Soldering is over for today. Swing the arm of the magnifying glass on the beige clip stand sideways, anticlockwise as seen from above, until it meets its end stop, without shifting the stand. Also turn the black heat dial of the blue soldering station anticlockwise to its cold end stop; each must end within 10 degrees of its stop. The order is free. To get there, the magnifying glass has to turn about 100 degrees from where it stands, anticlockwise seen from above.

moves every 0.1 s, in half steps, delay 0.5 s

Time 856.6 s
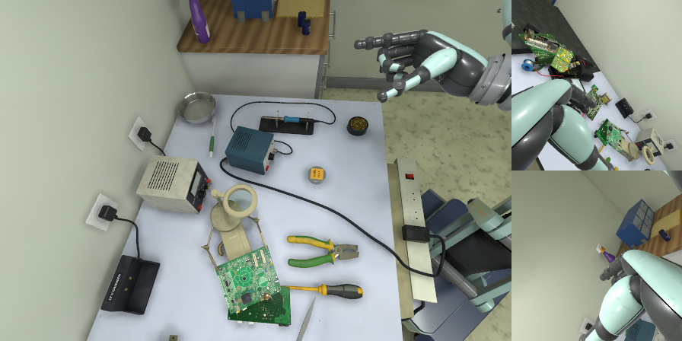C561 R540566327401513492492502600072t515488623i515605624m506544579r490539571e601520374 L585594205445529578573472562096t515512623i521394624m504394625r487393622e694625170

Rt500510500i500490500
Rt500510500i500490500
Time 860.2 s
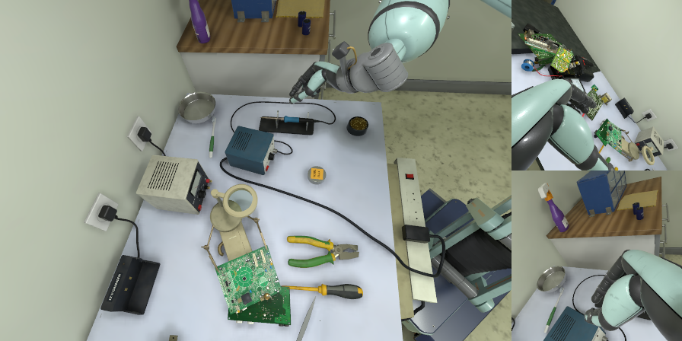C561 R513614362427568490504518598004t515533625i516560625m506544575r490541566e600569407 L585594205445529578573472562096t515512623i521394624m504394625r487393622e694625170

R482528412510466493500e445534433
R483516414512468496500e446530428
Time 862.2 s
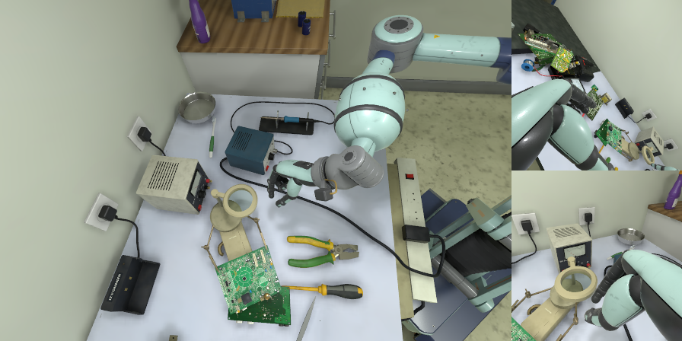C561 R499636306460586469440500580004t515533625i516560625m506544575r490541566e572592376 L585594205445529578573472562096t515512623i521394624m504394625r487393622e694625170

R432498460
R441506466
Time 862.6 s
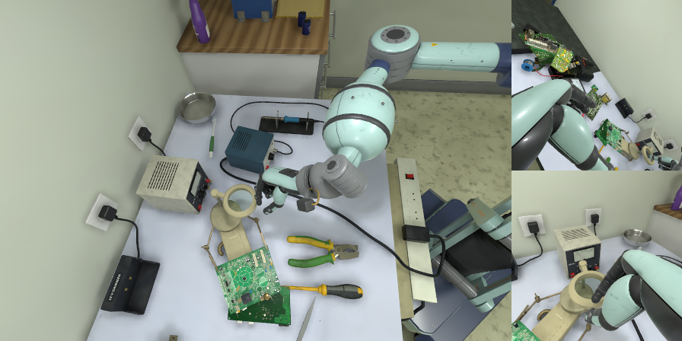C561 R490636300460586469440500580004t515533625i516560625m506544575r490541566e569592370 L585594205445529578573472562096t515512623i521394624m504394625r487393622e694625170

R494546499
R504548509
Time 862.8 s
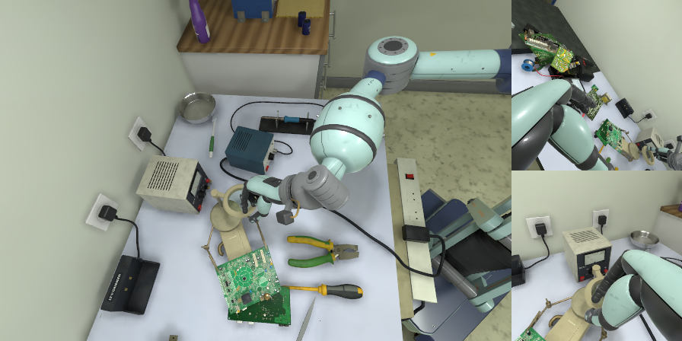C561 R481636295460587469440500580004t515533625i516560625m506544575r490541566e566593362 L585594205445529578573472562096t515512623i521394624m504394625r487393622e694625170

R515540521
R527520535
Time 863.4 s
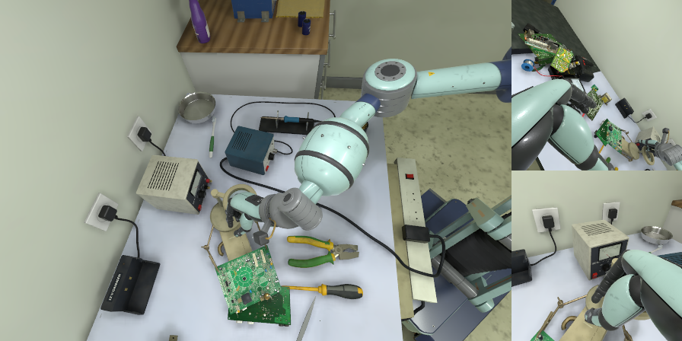C561 R473647292460586470440500580004t515533625i516560625m506544575r490541566e564597350 L585594205445529578573472562096t515512623i521394624m504394625r487393622e694625170

R519498558i500502501
R512498558
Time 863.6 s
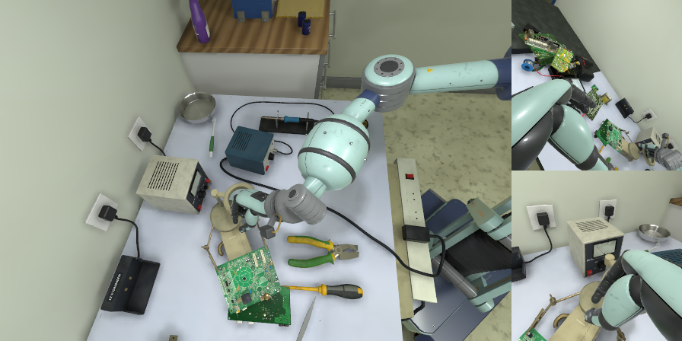C561 R476648296460586469440500580003t515533625i516559625m506544575r490541566e565598355 L585594205445529578573471562096t515512623i521394624m504394625r487393622e694625170

R505500558
R496498560
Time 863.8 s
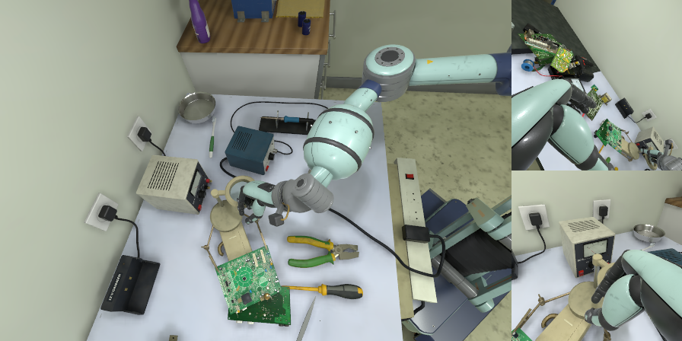C561 R480648301459586469440500580004t515533625i516559625m506544575r490541566e566598361 L585594205445529578573472562096t515512623i521394624m504394625r487393622e694625170

R487498558
R479498554
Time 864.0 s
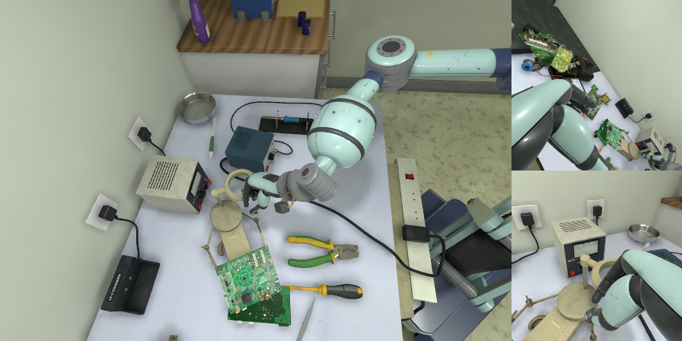C561 R482648307459586469440500580004t515533625i516559625m506544575r490541566e568597367 L585594205445529578573472562096t515512623i521394624m504394625r487393622e694625170

R476498549i499501499
R479498540
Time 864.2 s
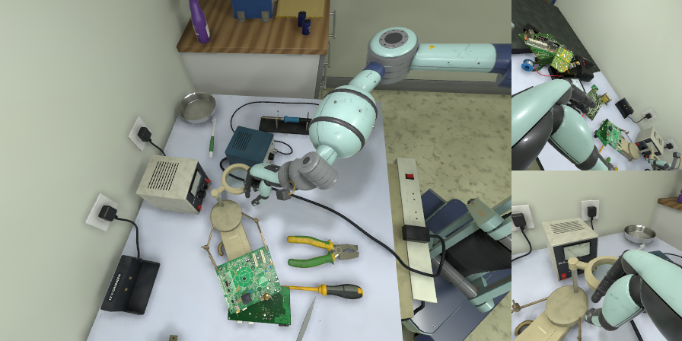C561 R483648313459586469440500580004t515533625i516561626m506544575r490541566e571596373 L585594205445529578573472562096t515512623i521394624m504394625r487393622e694625170

R484498526
R494498512
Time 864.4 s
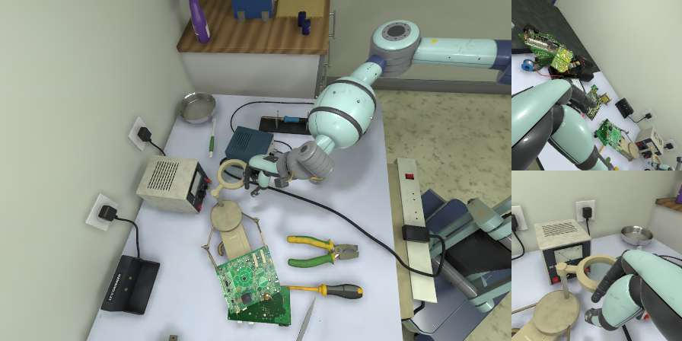C561 R482648320459586469440500580004t515533625i516561626m506544575r490541566e573595377 L585594205445529578573472562096t515512623i521394624m504394625r487393622e694625170

hold
Ri500500501
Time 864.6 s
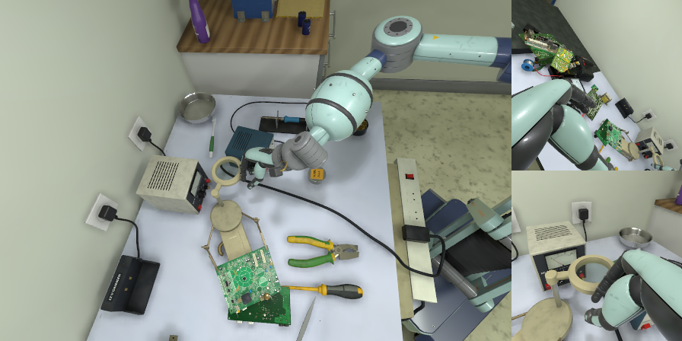C561 R479648325460586469440500580004t515533625i516561626m506544575r490541566e574594379 L585594205445529578573472562096t515512623i521394624m504394625r487393622e694625170

hold
hold
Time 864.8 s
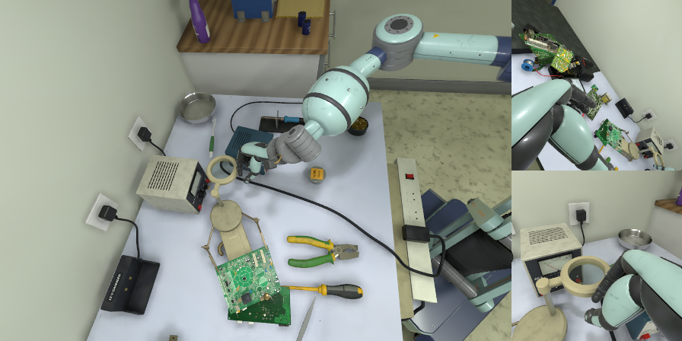C561 R477648329460586469440500580004t515533625i516560625m506544575r490541566e574594381 L585594205445529578573472562096t515512623i521394624m504394625r487393622e694625170

hold
R502498499
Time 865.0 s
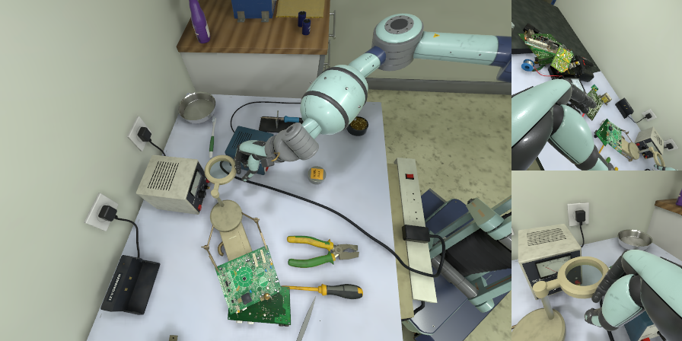C561 R476648330460586469440500580004t515533625i516561625m506544575r490541566e575594381 L585594205445529578573472562096t515512623i521394624m504394625r487393622e694625170

hold
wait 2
R517492500t500499499i500502499
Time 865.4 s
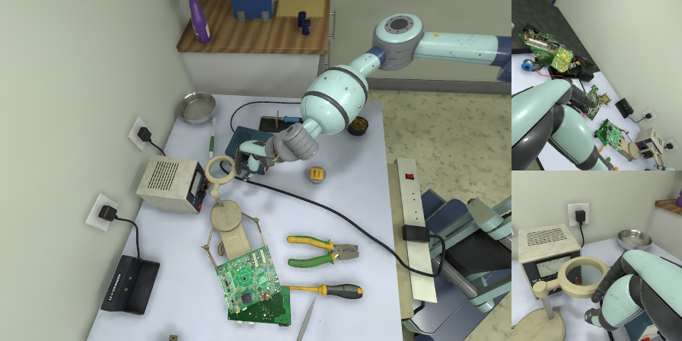C561 R476648330460586469440500580004t515533625i516561626m506544575r490541566e575594381 L585594205445529578573472562096t515512623i521394624m504394625r487393622e694625170

R531484502t500495499i499506499
R537484508494506499500t500492500i499509500
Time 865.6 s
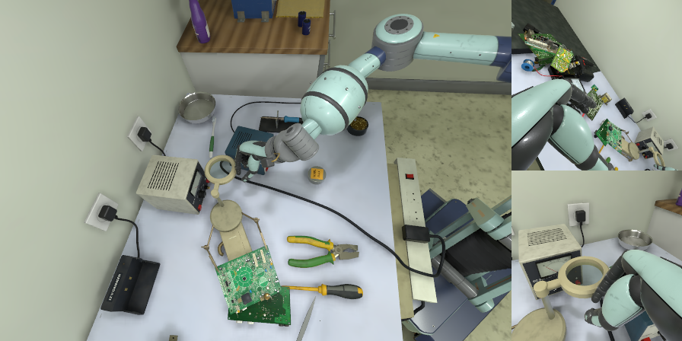C561 R476648330460586469440500580004t515533625i516560626m506544575r490541566e574594381 L585594205445529578573472562096t515512623i521394624m504394625r487393622e694625170

R538488515488514501500t500492500
R536494523482522503500
R536496526477526502500
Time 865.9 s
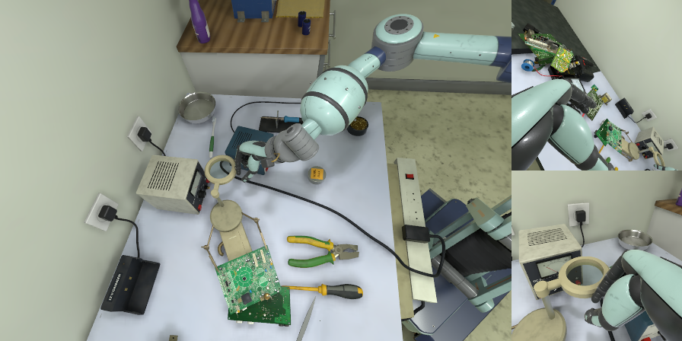C561 R476648330460586469440500580004t515533625i516560626m506544575r490541566e574594380 L585594205445529578573472562096t515512623i521394624m504394625r487393622e694625170

R535500529476528500500i500501500
R535504529477528502500
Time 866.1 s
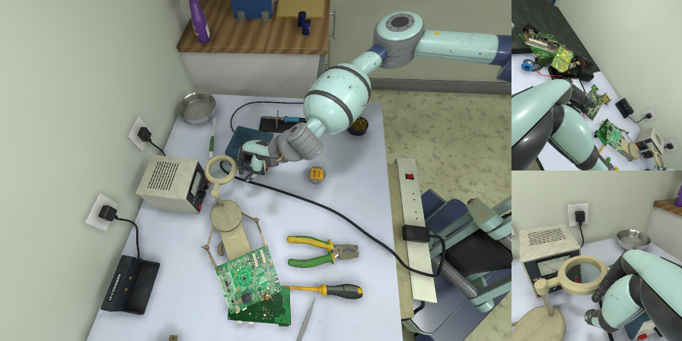C561 R479647329459586469440500580006t515532624i516562625m506544575r490541566e576593383 L585594205445529578573471562096t515512623i521394624m504394625r487393622e694625170

R535506529477528502500
R535510529477528502500
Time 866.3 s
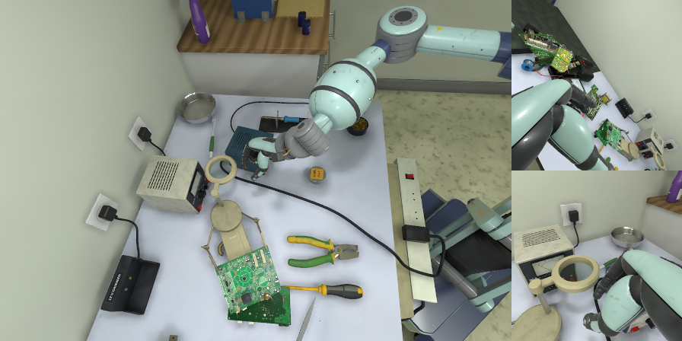C561 R483646331457585468444503583015t515526624i515568625m506544575r490541566e577592386 L585594205445529578573472562096t515512623i521394624m504394625r487393622e694625170

R533512528477528502500
R531514527477528502500
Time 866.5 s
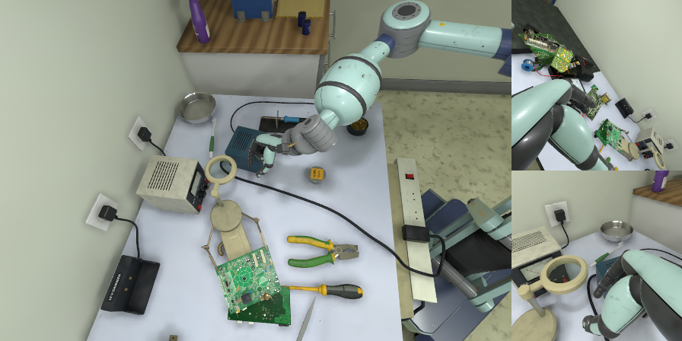C561 R487645333453581465452510587017t515524624i515569625m506544575r490541566e580591389 L585594205445529578573472562096t515512623i521394624m504394625r487393622e694625170

R531516522477528502500
R531520522477526502500
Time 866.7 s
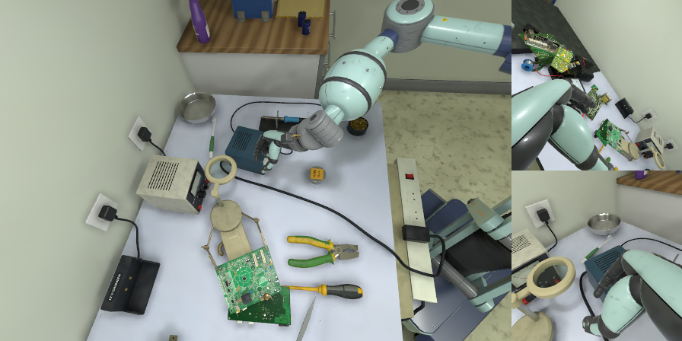C561 R490645336449578463462518591018t515524624i515569625m506544575r490541566e582590392 L585594205445529578573472562096t515512623i521394624m504394625r487393622e694625170

R529522524477526502500
R528524522477528502500
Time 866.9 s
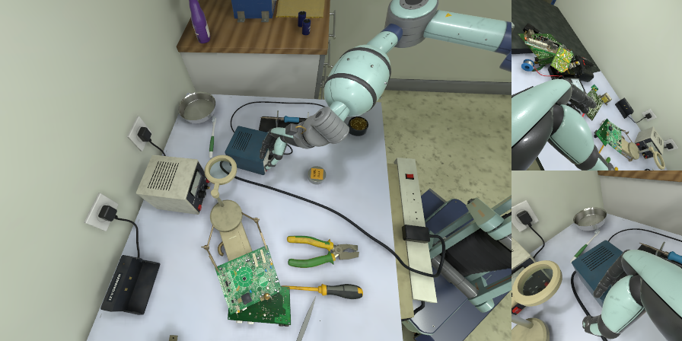C561 R494646339444574462472526592018t515524624i515570625m506544575r490541566e585589395 L585594205445529578573472562096t515512623i521394624m504394625r487393622e694625170

R527528520476528500500
R527530520476528500500
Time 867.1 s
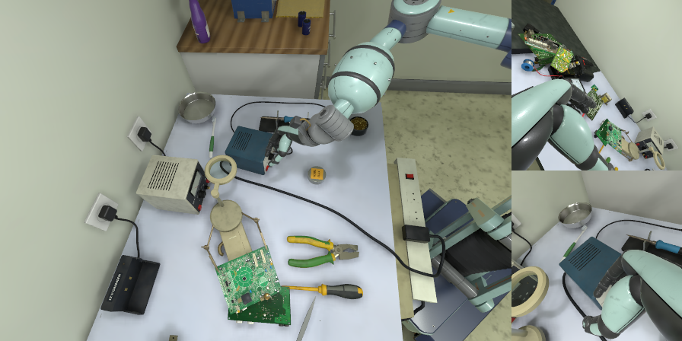C561 R497648342439570462481534592018t515524624i515570625m506544575r490541566e587588397 L585594205445529578573472562096t515512623i521394624m504394625r487393622e694625170

R526532519478528501500
R523532518480528502500
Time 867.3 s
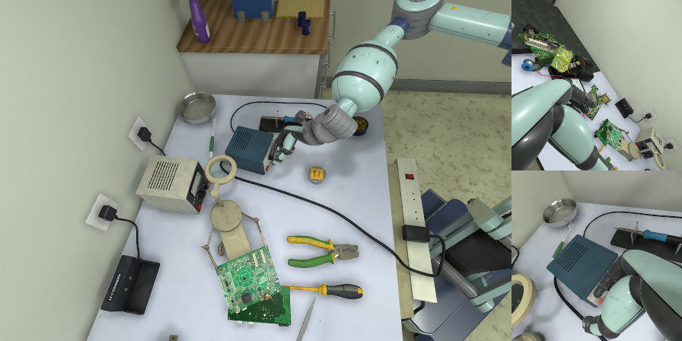C561 R500650344435566462490542590018t515524624i515570625m506544575r490541566e588587399 L585594205445529578573472562096t515512623i521394624m504394625r487393622e694625170

R522530517480526502500
R518528514481522501500
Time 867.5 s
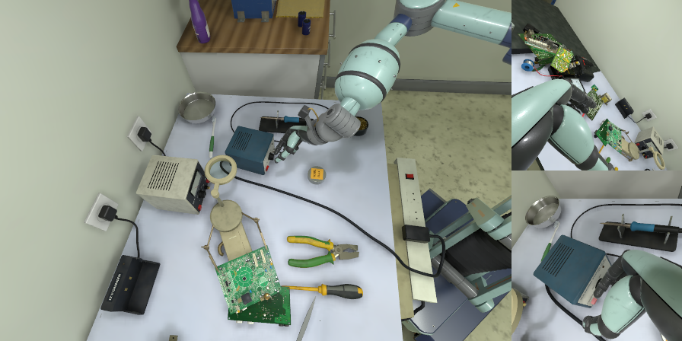C561 R502653347430562464499550586018t515524624i515570625m506544575r490541566e590587400 L585594205445529578573472562096t515512623i521394624m504394625r487393622e694625170

R514522510486516500500
R509512506491510501500
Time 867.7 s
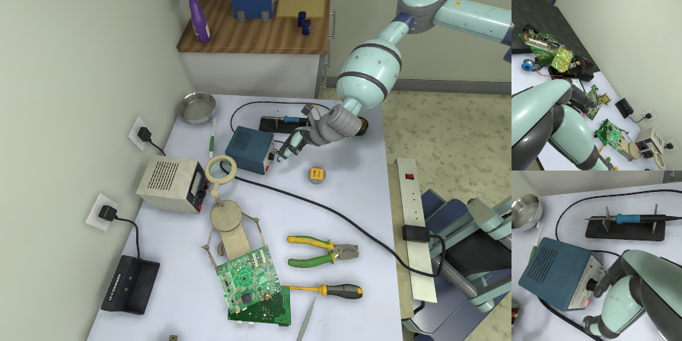C561 R505656349426558465508558581018t515524624i515570625m506544575r490541566e591586401 L585594205445529578573472562096t515512623i521394624m504394625r487393622e694625170

R505504504
R504500502
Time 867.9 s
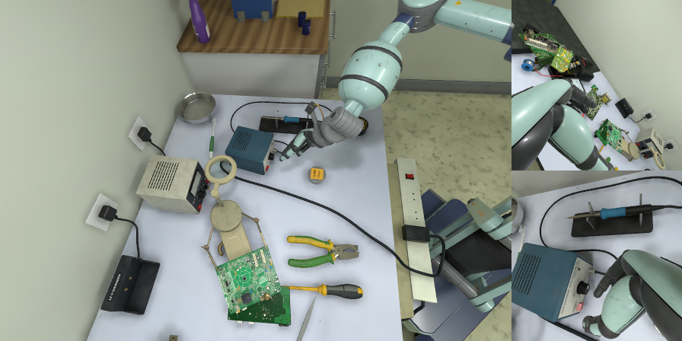C561 R508661351421554470518566573018t515524624i515570625m506544575r490541566e592586402 L585594205445529578573472562096t515512623i521394624m504394625r487393622e694625170

hold
hold
